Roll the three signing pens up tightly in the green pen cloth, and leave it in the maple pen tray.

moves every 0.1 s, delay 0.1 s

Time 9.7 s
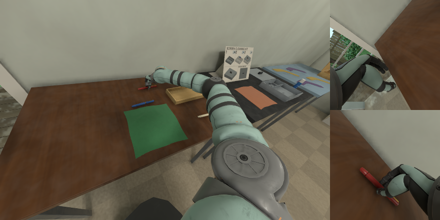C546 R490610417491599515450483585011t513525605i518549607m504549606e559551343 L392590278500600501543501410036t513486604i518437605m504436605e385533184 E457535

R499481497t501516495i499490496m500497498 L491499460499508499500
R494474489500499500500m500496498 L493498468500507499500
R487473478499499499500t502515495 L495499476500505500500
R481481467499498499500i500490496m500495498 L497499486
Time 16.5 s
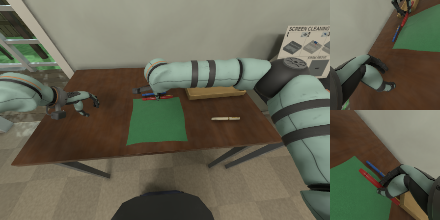C553 R496588343500600500495500600009t513526605i518547606m504548605e572537307 L429588324500600500463500407036t513486604i518437605m504436605e373527248 E497538

hold
hold
hold
hold
R501506492
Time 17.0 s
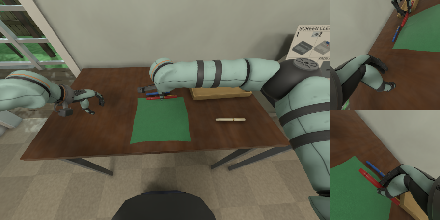C553 R498588343500600500497500600009t513526605i518547606m504548605e573537305 L431588326500600500461500408036t513486604i518437605m504436605e373527250 E498538

R502515485
R502524483
R502529483
R501526487
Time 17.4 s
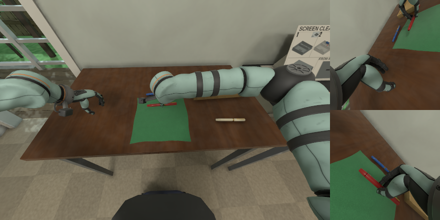C553 R499596338500600500496500600009t513526605i518547606m504548605e574540305 L431588326500600500461500408036t513486604i518437605m504436605e373527250 E498538

R501522493
R501518497
R501514499
R501507499
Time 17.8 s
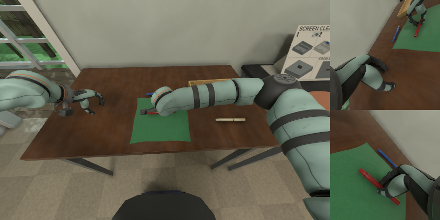C553 R499606335500600500497500600009t513526605i518547606m504548605e573546305 L431588326500600500461500408036t513486604i518437605m504436605e373527250 E498538

hold
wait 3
Rt502515496i499490496m500496498
R501498499
hold
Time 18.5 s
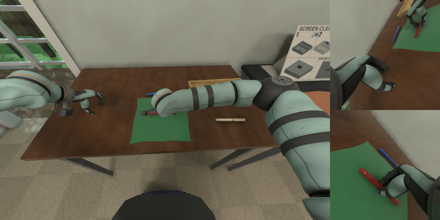C553 R499607335500600500497500600009t512526604i518548606m504548605e573548306 L431588326500600500461500408036t513486604i518437605m504436605e373527251 E498538

hold
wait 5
Rt502510497i499493498m500497499
R501500499t501503499i500498499m500499499
Rt500499500i500501500m500501500
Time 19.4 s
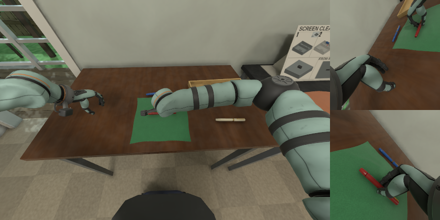C553 R499607335500600500497500600009t512526605i518548606m504548605e573548306 L431588326500600500461500408036t513486604i518437605m504436605e373527250 E498538

Rt500499500i500501500m500501500
Rt500498500i500502500m500502500
Rt500498500i500503500m500503500
Rt500494499i500508499m500507500
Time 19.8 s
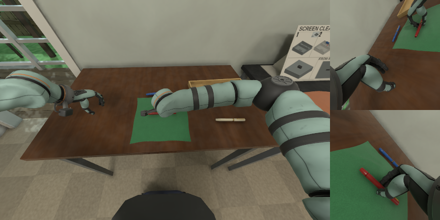C553 R499608335500600500497500600014t512524605i518550606m503550605e573548305 L431588326500600500461500408036t513486604i518437605m504436605e373527250 E498538

Rt501490499i500513499m500512500
Ri500512500m500511501
Rt500495500i500508500
Rm500503500
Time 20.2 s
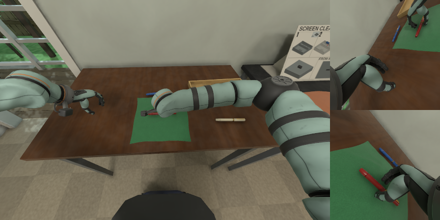C553 R499608335500600500497500600034t513515604i518562605m503562605e573548305 L431588326500600500461500408036t513486604i518437605m504436605e373527250 E498538

hold
Rt500501500 L503499501
L512500507500497500500
R501496499 L521501513500494500500
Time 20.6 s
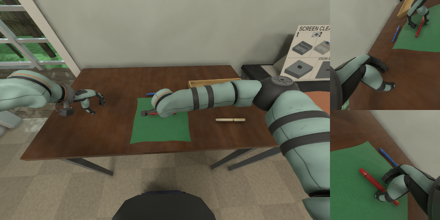C553 R499608335500600500497500600036t512514604i518564605m503563605e573548305 L432588326500600500461500408036t513486604i518437605m504436605e374527251 E498538

R501488499 L530502520500493500500
R505480499 L536503525500491500500
R517477497 L539504526501490500500
R530478496 L541504527501490501500
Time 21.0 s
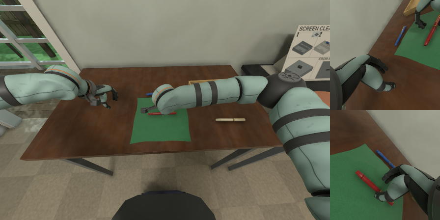C553 R500602335500600500496500600036t513515604i518564605m503563605e574545305 L446590336501600499473500404036t513486604i518437605m504436605e380532266 E498538

R542486495 L542504527501489501500
R549495494 L541504527501489500500
R552499494500501500500 L540504527501490500500e543506536
R552499494 L540504527501490500500
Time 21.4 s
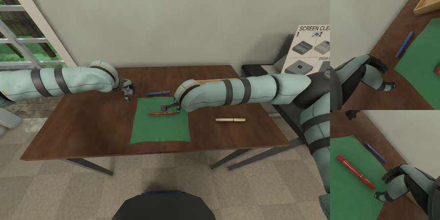C553 R516597333500600500496500600036t513515604i518564605m503563605e591541300 L461593347500600500487500401036t513486604i518437605m504436605e395536285 E498538

R551498493 L540504527501489500500
R551499493 L539504527500489500500
R551499494500501499500 L538504526500490500500
R551499494 L535504525501491500500
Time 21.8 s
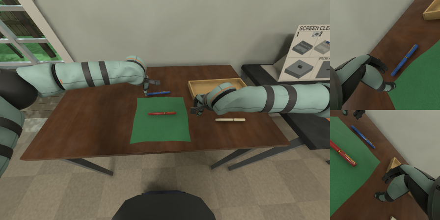C553 R542598331500600500497500600036t513515604i518564605m503563605e611539287 L480595361500600499505499400036t513486604i518437605m504436605e415539297 E498538

R551498494499501500500 L530505521501492500500
R550498494 L523505516501494500500
R548498494500501500500 L514507510501496500500
R545499494 L507508505501498500500
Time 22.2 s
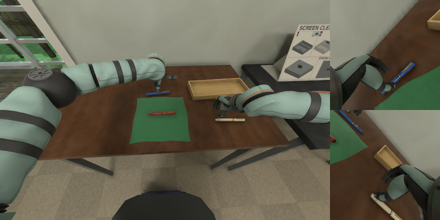C553 R564598329499600500499500600036t513515604i518564605m503563605e625535268 L492598370500600499516499401036t513486604i518437605m504436605e435542302 E498538

R539499495 L502505502
R532501496500501499500
R521505497
R511507498
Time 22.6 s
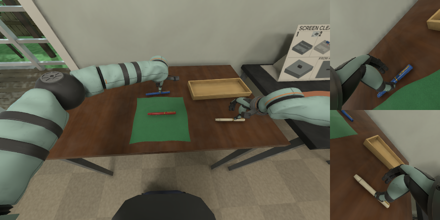C553 R580598327500600500499500600036t513515604i518564605m503563605e631530254 L494600372500600500517500401036t513486604i518437605m504436605e439544303 E498538

R504504499
hold
hold
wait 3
R497499499 L498498499
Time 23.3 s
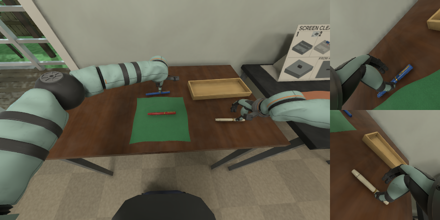C553 R583601327500600500500500600036t513515604i518564605m503563605e631530252 L494600372500600500517500401036t513486604i518437605m504436605e439544303 E498538

L497498499
hold
L499498498
hold
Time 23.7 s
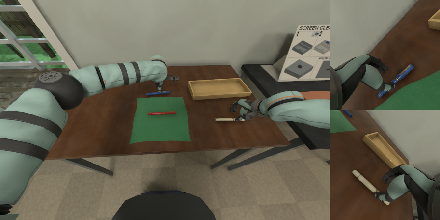C553 R582601327500600500500500600036t513515604i518564605m503563605e631530253 L493600372500600500517500401036t513486604i518437605m504436605e438544303 E498538

R499499499t500503500i500497500m500498500 L499499499t500497500i500503500m500503500
R496504497t500505500i500495500m500495500 L497505498500501500500t500495500i500505500m500505500
R494511495 L495512498500503500500i500505500
R494513495t500504500i500495500m500495500 L495513498501503500500t500496500i500505500m500505500
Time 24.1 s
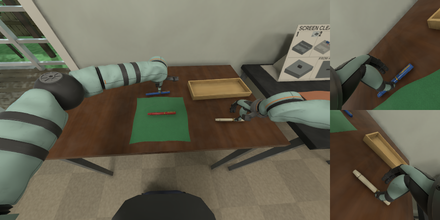C553 R582602327500600500500500600032t513517604i518562605m503561605e631530253 L493602371499600500516500401032t513484604i518439605m504439605e438545303 E498538

R496512496t500503500i500495500m500495500 L497512498501502499500t500496500i500505500m500505500
R498508498t500503500i500495500m500495500 L498509498500502499500t500496500i500505500m500505500
R499504499t500503500i500495500m500495500 L499504498500501500500t500496500i500506500m500505500
Rt500504500i500495500m500495500 L499501499t500496500i500506500m500505500
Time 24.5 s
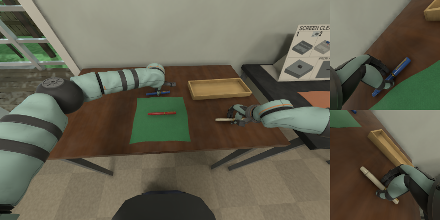C553 R580608325500600500500500600022t513521604i518556605m503555605e631533255 L492607371500600500513500401021t513479605i518445605m504445605e436548302 E498538

R499500498t500504500i500495500m500495500 Lt500496500i500506500m500505500
R499499499t500504500i500495500m500495500 Lt500495500i500506500m500505500
Rt500504500i500495500m500495500 Lt500499500i500503500m500505500
R499499499t500499500i500494500m500501500 Li500501499m500505500
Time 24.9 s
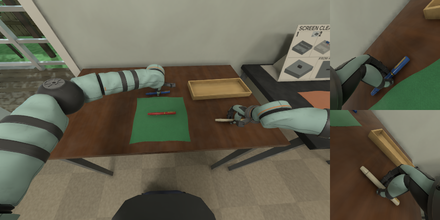C553 R580608325500600500500500600013t513525604i518550606m503550605e631534255 L492608371500600500513501401013t513476605i518451606m504450605e436549303 E498538

R499498499t500504499i500497499m500499499 L500497498t500494498i500505498m500501499
R499491499t501509497i500495497m500498498 L499488498t501488497i499507498m500501499
R498482499t501515495i499493496m500495498 L499479497t501483495i499510497m500502498e499487501
R491474503t502515496e497492504 L502474486500501500500m500504498
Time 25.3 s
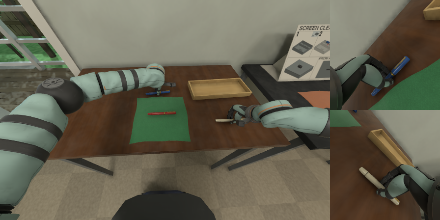C553 R580607325500600500500500600012t513524604i518548606m503549605e631533255 L492606371500600500513500401011t513475605i518452606m504451605e436548302 E498538

R483472508500499500500t501513496i499492497e494495513 L504475473500502500500i500511496m500505498
R472480514e490503526 L506484461500503500500
R463490519500499500500e486510538 L508495453499504500500i499511496
R460494522500499500500 L509503455499504500500
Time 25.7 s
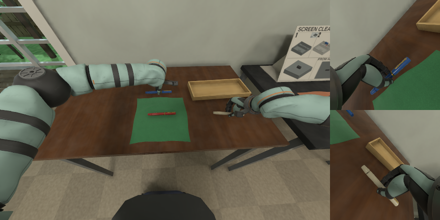C553 R575599329500600500499500600010t513526604i517549605m503549605e629532260 L494598364500600501510501401010t513474604i518452606m503451605e431540302 E498538

R461496521500498500500 L507509461499504500500
R467495517 L505512474
R473496512 L502517486
R479497510 L500516493
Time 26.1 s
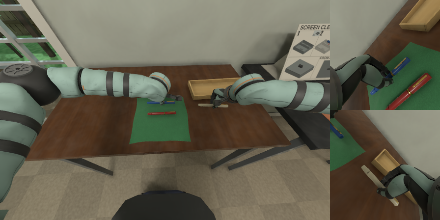C553 R557596338500600499497501600010t513526604i517549605m503549605e620535275 L498601344500600501504501400010t512474605i517452606m503452605e428539301 E498538

R484497508501499500500 L499514497
R491498503 L499508499
R497498500 L500501499500501500500
hold
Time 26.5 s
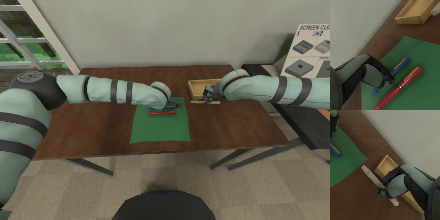C553 R550595342500600500496500600010t513526604i517549605m503549605e616537282 L498607343500600500504500400010t512474605i517452606m503452605e428543301 E498538

hold
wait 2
R500499499
hold
hold
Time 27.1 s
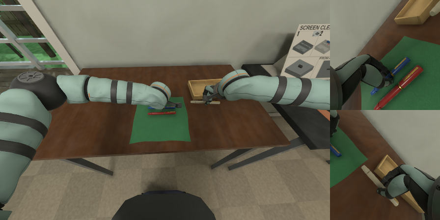C553 R550595342500600500496500600010t513526604i517549605m503549605e616537282 L498607343500600500504500400010t512474605i517452606m503452605e428543301 E498538

hold
Lt501492498i500506498m500503499
Lt500501500i500501500m500501500
Li500499500m500499500
Lt500501500i500498500m500498500
Lt500501500i500497500m500497500
Lt500502500i500497500m500497500
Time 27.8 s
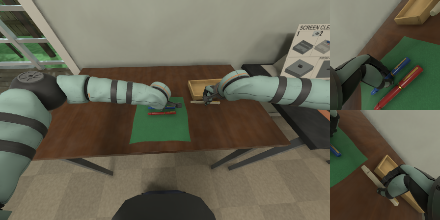C553 R550595342500600500496500600010t513526604i517549605m503549605e616537281 L498607343500600500504500400013t512477605i517451606m503450606e428543301 E498538

Lt500508499i500489499m500491499
Lt500506499i500491499
Rt500512496i500492497m501495498 Lt500503500
Lm500497500
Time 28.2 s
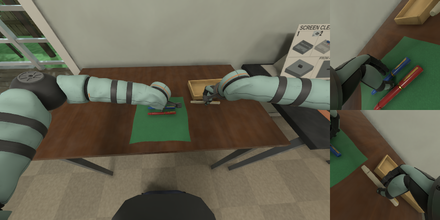C553 R550595342500600500496500600010t513526604i517549605m503549605e616537282 L498607343500600500504500400028t512482604i517441605m503442605e428543301 E498538

hold
hold
L499493499
L498482499
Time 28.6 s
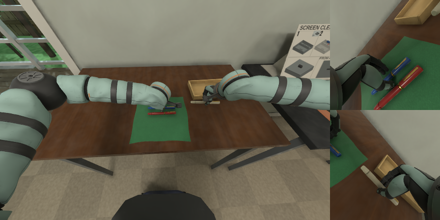C553 R550595342500600500496500600010t513526604i517549605m504549605e616537282 L498607343500600500504500400029t512482605i517440605m503440605e428543301 E498538

L492475500500504500500
L482474501500510500500
R493498500 L473479502500515500500
R483499501 L469488503500517500500
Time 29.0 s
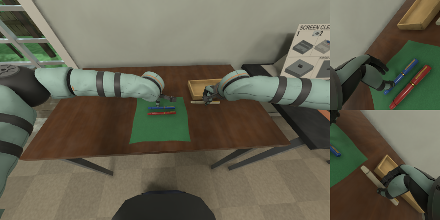C553 R550595342500600500496500600010t513526604i517549605m504549605e615537282 L493597344500600500493500400029t512482605i517440605m503440605e422539300 E498538

R473500504 L467494504500518500500
R464500506 L467495504500518500500
R457499507 L467495504500519500500
R454499507 L468495503500519500500
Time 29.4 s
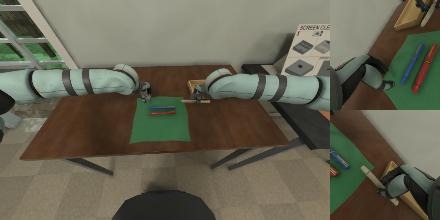C553 R537596344500600500496500600010t513526604i517549605m504549605e608539289 L479595346500600500466500406029t512482605i517440605m503440605e406539293 E498538

R453499507 L468494503500519500500e476497482
R453500507 L468495503500519500500
R454500507 L468495503500518500500
R455501507e456504516 L468495503500518500500
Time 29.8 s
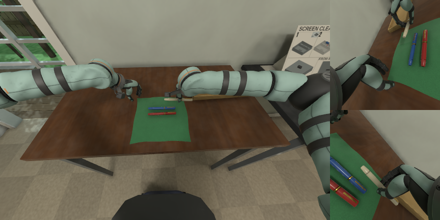C553 R517597348500600500496500600010t513526604i517549605m504549605e591542300 L465594348500600500441500420029t512482605i517440605m503440605e394538284 E498538

R459503506 L468495504500519501500
R466508505 L469495504500519501500
R477513503 L469494503500519500500
R489516501 L470494503500519500500
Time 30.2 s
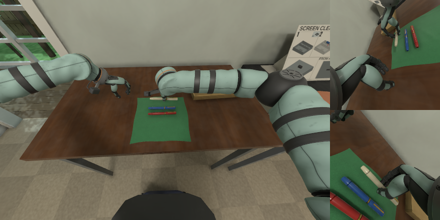C553 R500600351501600500496500600010t513526604i517549605m504549605e573543305 L450592350500600500421500439029t512482605i517440605m503440605e388540278 E498538

R497515499 L473495502501518501500
R501513499 L478496502501515501500
R502509499 L485496501500510500500
R501503499 L494497500
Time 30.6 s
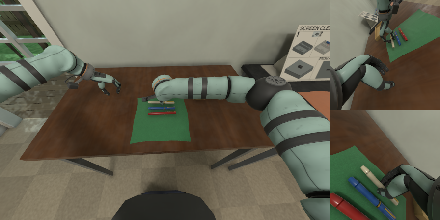C553 R498607351500600500496500600010t513526604i517549605m504549605e570548306 L439590351500600501408501460029t512482605i517440605m503440605e387543277 E498538

hold
L501499498500500501500
hold
hold
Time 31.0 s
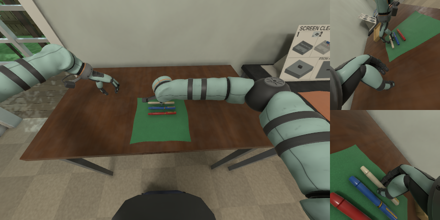C553 R498608351500600500496500600010t513526604i517549605m504549605e570549306 L438590351500600500407500462029t512482605i517440605m503440605e387543277 E498538

hold
R502498499 L503498499
R503498499
hold
hold
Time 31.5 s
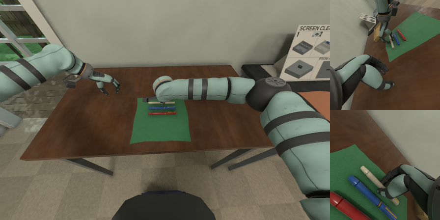C553 R498608351500600500496500600010t513526604i517549605m504549605e570549306 L438590351500600500407500462029t512482605i517440605m503440605e387543277 E498538

L501499499
Rt501509498i500495499 Lt500502500i500498500m500497500
Rt500503499i500498499m500498499 Lt500505500i500494500m500494500
Rt500499500i500501500m500501500
Rt500499500m500502500
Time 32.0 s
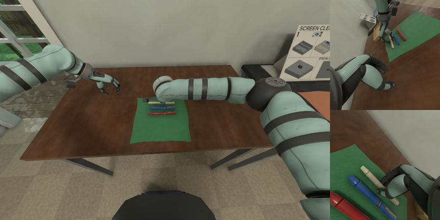C553 R498608351500600500496500600011t513526604i518549605m504549605e570549306 L438590351500600500407500462032t512483605i517438605m503438605e387544277 E498538

Rt500499500i500502500m500502500
Rt500498500i500502500m500503500
Rt500494500i500507500m500507500
Rt500489500i500513500m500513500
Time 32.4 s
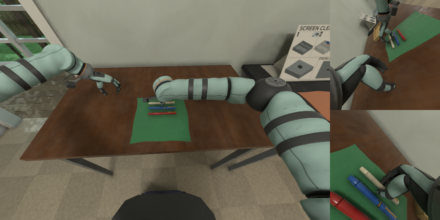C553 R498608351500600500496500600015t513524604i518551605m504551605e570549306 L438590351500600500407500462039t512486605i517434605m503434605e387544277 E498538

Rt500490500i500513500m500513500
Rt500494500 L501498499
hold
hold
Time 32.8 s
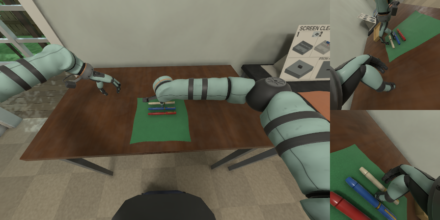C553 R498608351500600500496500600038t512514604i518564605m504565605e570549306 L438590351500600500407500462039t512486605i517434605m503434605e387544277 E498538

hold
hold
R501497499
R501488499
R502480499500498500500
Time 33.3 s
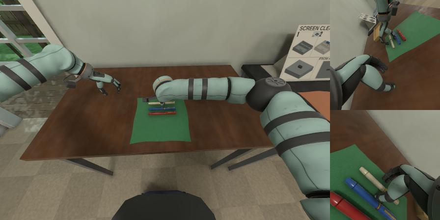C553 R498607351500600500496500600040t512513604i518565605m504566605e570549306 L438590351500600500407500462039t512486605i517434605m503434605e387544277 E498538

R506478500500492500500
R509480502500486500500
R511486504500483501500
R512493503500482501500
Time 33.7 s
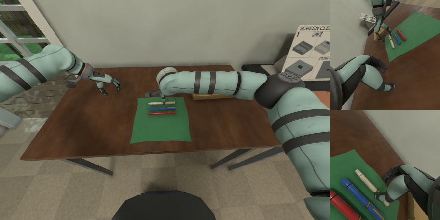C553 R500599352500600500484500599040t512513604i518565605m504566605e575545305 L438590351500600500407500462039t512486605i517434605m503434605e387544278 E498538

R511496503500482500500
R511497503500483500500
R511498503500483500500
R511498503500482500500
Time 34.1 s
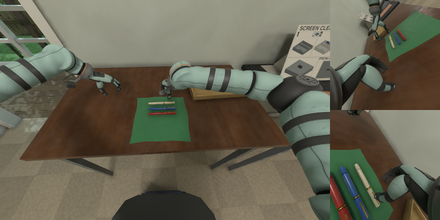C553 R504597354500600500461500592040t512513604i518565605m504566605e583546303 L438590351500600500407500462039t512486605i517434605m503434605e387544277 E498538

R511499503500482500500
R511499503500482500500e508502497
R512499503500482500500
R511498503500482500500
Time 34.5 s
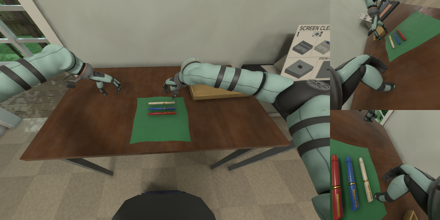C553 R509597356500600500435500576040t512513604i518565605m504566605e589547301 L438590351500600500407500462039t512486605i517434605m503434605e387543277 E498538

R511498503500483500500
R511498503500483500500 L502498499
R511499503500482500500 L512500501500503500500
R511499503500482500500 L524503504500506500500
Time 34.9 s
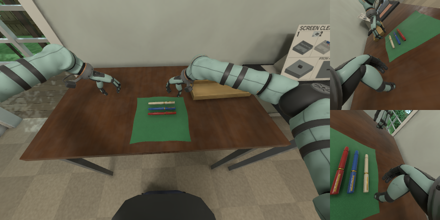C553 R514597358500600500417500556040t512513604i518565605m504566605e591549300 L438590351500600500407500462039t512486605i517434605m503434605e387543278 E498538

R511500503500482500500 L536506508500509500500
R511499503501482500500 L545507511500511500500e534508529
R511500503501482500500 L549508511500513501500
R511501503500482500500 L549508510501513500500
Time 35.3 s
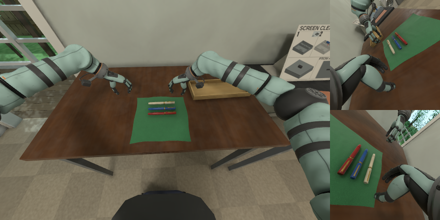C553 R518597359500600500405500531040t512513604i518565605m504566605e590553300 L453593355500600500403500475040t512486605i517434605m503434605e397546287 E498538

R511503503500482500500 L541510508501510500500
R510505503501484499500 L531513505501508500500
R506509501500489499500 L518515502
R502512499500494500500 L507514500
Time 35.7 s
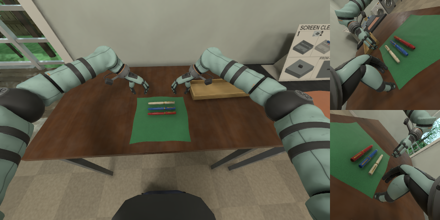C553 R523599361500600500400500505040t512513604i518565605m504566605e585556301 L471599359500600500400500491040t512486605i517434605m503434605e413551296 E498538

R500508498 L501508499500500500500
hold
hold
hold
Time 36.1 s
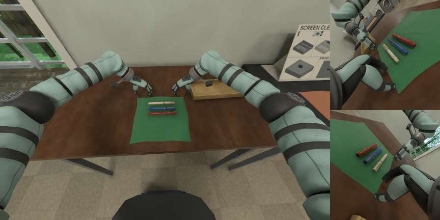C553 R524603361499600500400499499040t512513604i518565605m504566605e584558301 L473603360500600500400500492040t512486605i517434605m503434605e415554296 E498538

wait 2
L499498499
hold
R499498498 L499498498
hold
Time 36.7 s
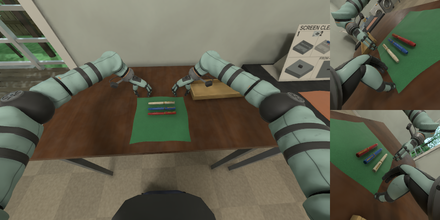C553 R524603361500600500400500499040t512513604i518565605m504566605e584558301 L473603360500600500400500492040t512486605i517434605m503434605e415554296 E498538

hold
hold
R497504495500500499500t500506500i500495500m500495500 L498504496500500501500t501493500i500505500m500505500
R495509492500500498500 L497509493
R495509493i500495500 L497509493500500501500i500505500
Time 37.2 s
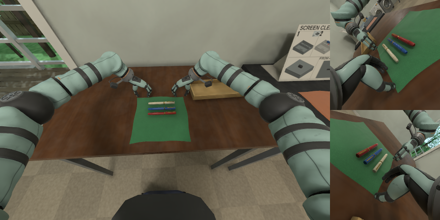C553 R523604361500600500400500500040t512513604i518565605m504566605e584558301 L472603360500600500400500492039t512486605i517434605m503434605e414554296 E498538

R497507495500500499500t500504500i500495500m500495500 L498508496t500495500i500505500m500505500
R498505497t500504500i500495500m500495500 L500505498t500496500i500505500m500504500
R498502498i500495500m500495500 L502502498t500496500i500505500m500504500
R498501498t500504500i500495500m500495500 L503502499500500501500t500496500i500505500m500505500
